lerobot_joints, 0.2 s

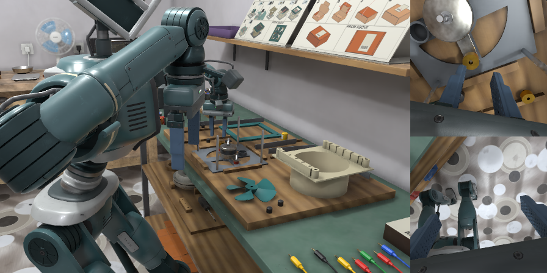R joints 113 68 -75 126 -60 113 -114, 300 -268 1099, 0 0 -100, 0 -100 0, 110. L joints 47 112 -62 132 -87 71 -70, 255 431 897, 1 1 -100, -100 7 0, 35. Torso joints 351. Base. Camera 441 -858 1333, -17 93 -33, 98 18 1
{"right_j1.pos": 113.1, "right_j2.pos": 68.2, "right_j3.pos": -75.4, "right_j4.pos": 126.4, "right_j5.pos": -59.8, "right_j6.pos": 112.6, "right_j7.pos": -114.5, "right_grip.pos": 100, "left_j1.pos": 47.3, "left_j2.pos": 111.6, "left_j3.pos": -61.5, "left_j4.pos": 131.5, "left_j5.pos": -87.4, "left_j6.pos": 71.3, "left_j7.pos": -70.3, "left_grip.pos": 32, "t1.pos": 351.0, "forward.pos": 0.0, "left.pos": 0.0, "turn_left.pos": 0.0}

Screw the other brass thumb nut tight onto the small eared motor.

{"right_j1.pos": 113.2, "right_j2.pos": 68.2, "right_j3.pos": -75.4, "right_j4.pos": 126.4, "right_j5.pos": -59.8, "right_j6.pos": 112.6, "right_j7.pos": -114.5, "right_grip.pos": 100, "left_j1.pos": 48.8, "left_j2.pos": 120.5, "left_j3.pos": -68.0, "left_j4.pos": 133.4, "left_j5.pos": -85.8, "left_j6.pos": 65.9, "left_j7.pos": -62.7, "left_grip.pos": 32, "t1.pos": 350.8, "forward.pos": 0.1, "left.pos": -0.1, "turn_left.pos": 0.0}
